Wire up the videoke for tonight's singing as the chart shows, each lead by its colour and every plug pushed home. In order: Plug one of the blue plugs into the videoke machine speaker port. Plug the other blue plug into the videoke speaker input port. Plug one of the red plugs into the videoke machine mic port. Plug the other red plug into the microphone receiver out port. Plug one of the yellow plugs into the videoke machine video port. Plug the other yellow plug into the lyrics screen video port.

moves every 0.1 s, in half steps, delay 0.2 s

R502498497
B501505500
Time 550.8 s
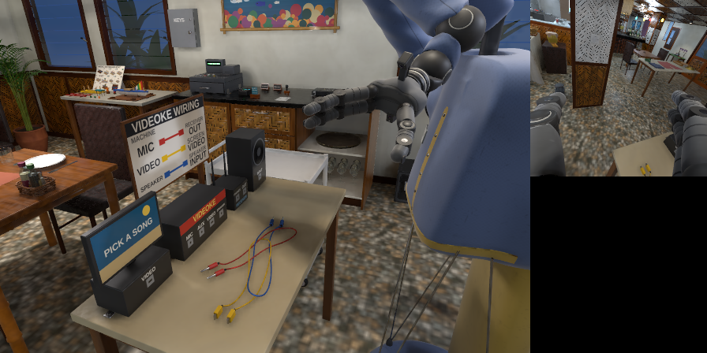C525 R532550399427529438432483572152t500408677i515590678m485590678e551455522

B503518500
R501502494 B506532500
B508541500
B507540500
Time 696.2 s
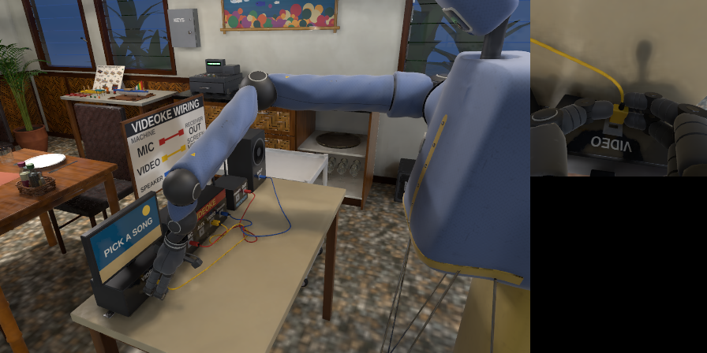C525 R416679453463592512475503403012t500482658i515515659m485518660e492556531

R492496502
R493498500
hold
R497498501
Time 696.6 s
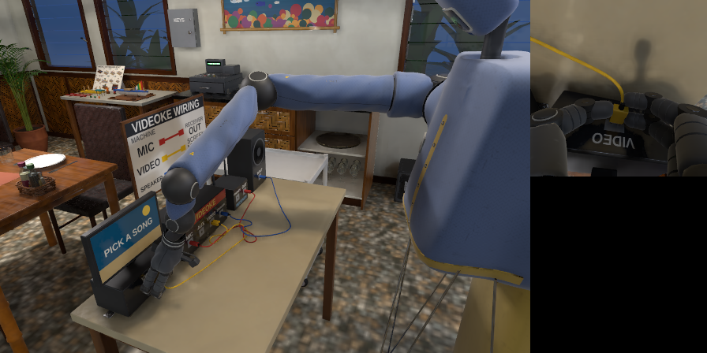C525 R414679454463592512475502403012t500482657i515515659m485518660e492556531

hold
hold
R492498502
R488498505
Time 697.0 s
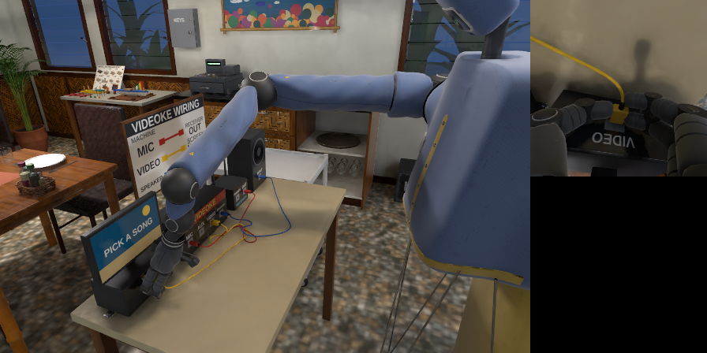C525 R414679454463592512475502403012t500482657i515515659m485518660e492556532

R484498507
R483498509
R484498507
R487498506
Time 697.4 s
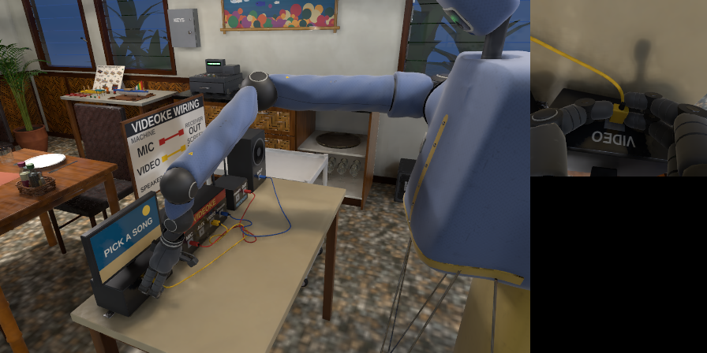C525 R412679454463592512476502403011t500482657i515515658m485518660e492556532

R487498506500500500500
hold
R491496504
R496496502
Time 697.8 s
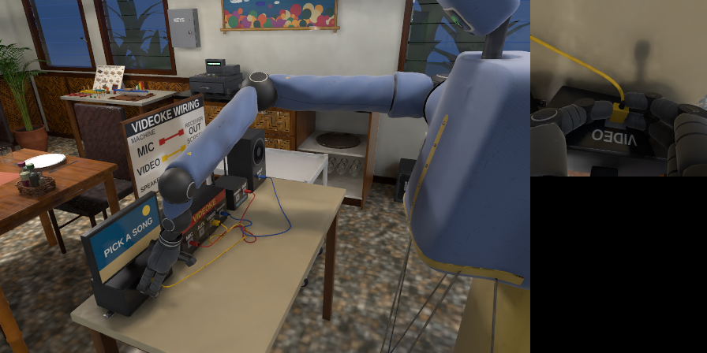C525 R412680455463592511476502403012t500482657i515515658m485518660e492557532

hold
hold
R497496501i500496499
R500496500t500503499i500499500m500496498
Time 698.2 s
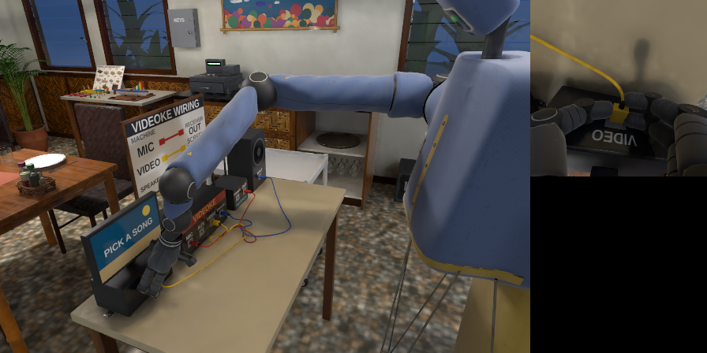C525 R412679455462592512476502403012t500482657i515515659m485518660e492557532

R500492500t500496501i500506501m500503500
R501488498t500491501i500510501m500507500
R503476499t500491501i500510501m500508500e501484498
R509466496i500508501
R519454495i500503500m500503500
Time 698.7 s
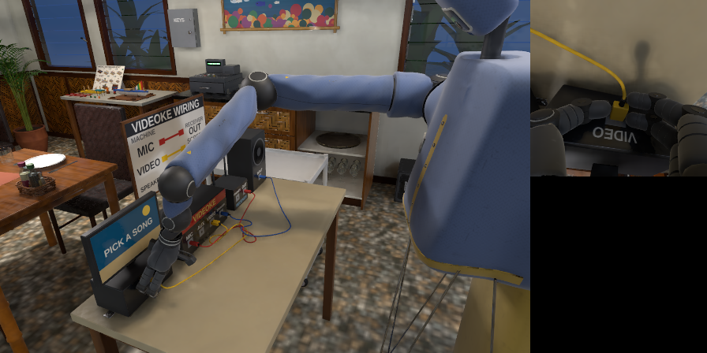C525 R412676455463592512476502403029t500474659i515525660m485525660e492555532

R528454496499500502500
R520468498
R508488498m500499500
R502498497t500501500
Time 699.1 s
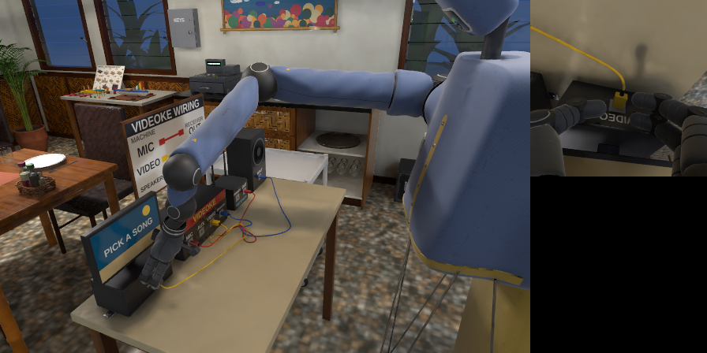C525 R416669454461592511476501403032t500472659i515526660m485527660e493549535

hold
R504496500499498502500t500496500i500504500m500504500e501496505
R524482514489496510500t500490503i500512506m500513506e514474559
R545466531479494520500t500486511i500515516m500516516e528472618
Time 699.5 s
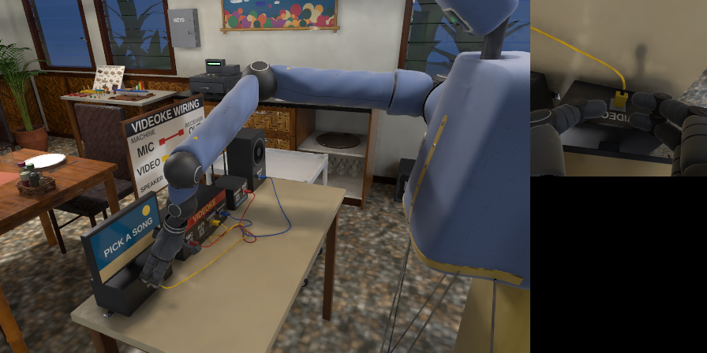C525 R417669454460591510477500403035t500470659i515528660m485528660e493548535

R556458547472494523500t500478517i500523516m500523516e540486653
R560462556472494521500t500471513i500526510m500526510e551502662
R560464560475494518500m500520503e558506654
R568462563i500513501m500513501e552490616
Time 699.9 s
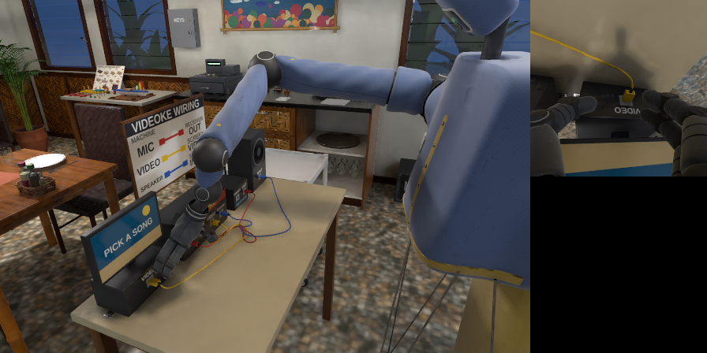C525 R428661464446584492482479404092t500442676i515557677m485557678e501543563

R574454564500500504500e547468586
R576450563506502510500t500498499e545462570
R574452560504502516500t500498500e545466566
R561458550500500516500e545482566
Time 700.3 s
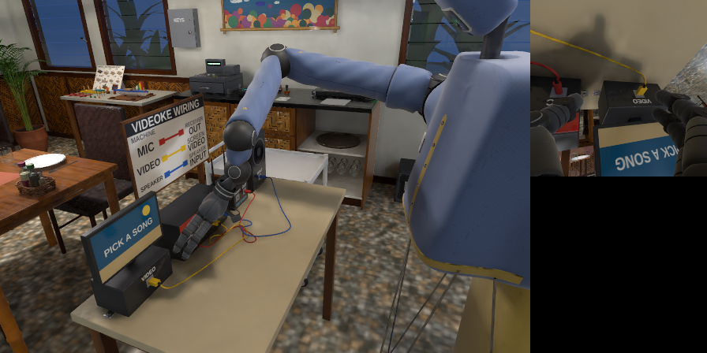C525 R441653477441580490484476404108t500434676i515565678m485565678e511537583

R546468536497500512500
R524484519498500508500
R508494502
hold
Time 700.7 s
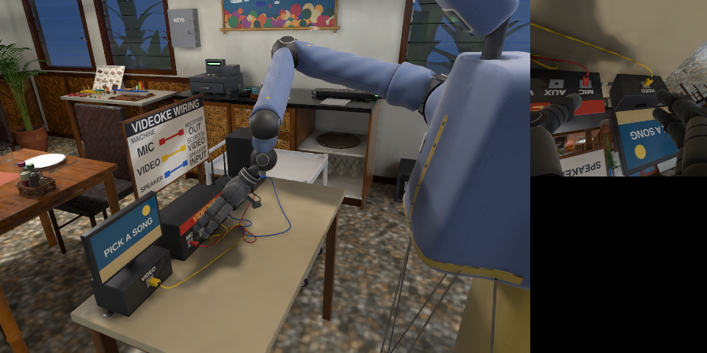C525 R451646485433574489487473405110t500432676i515565678m485565678e519535594

hold
hold
hold
hold
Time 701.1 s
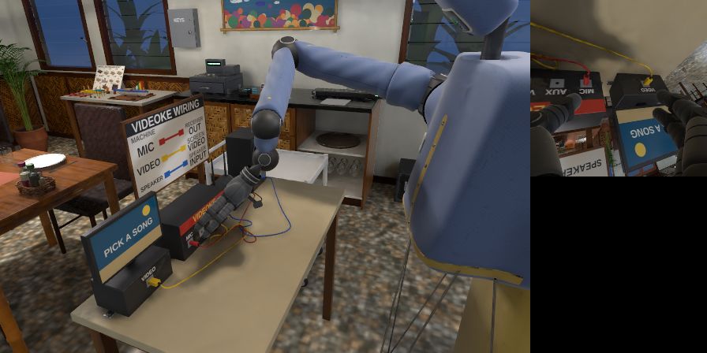C525 R451646485433574489487473405110t500432676i515565678m485565678e519535594

hold
hold
hold
hold
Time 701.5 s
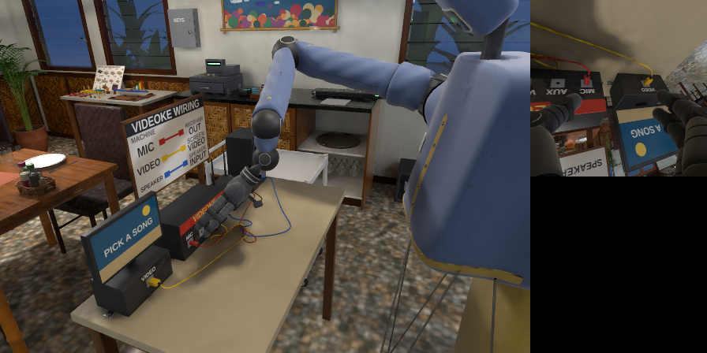C525 R451646485433574489487473405110t500432676i515565678m485565678e519535594

hold
hold
hold
hold
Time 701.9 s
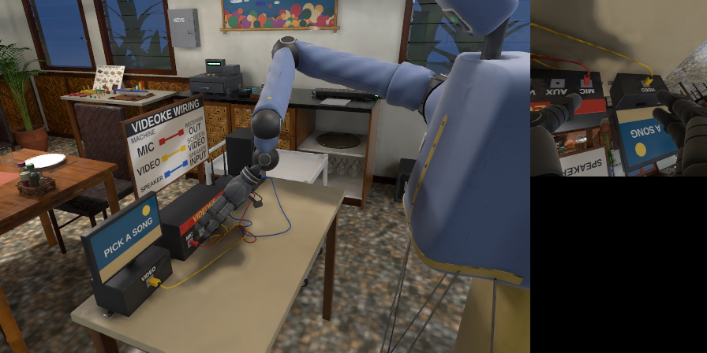C525 R451646485433574489487473405110t500432676i515565678m485565678e519535594

done
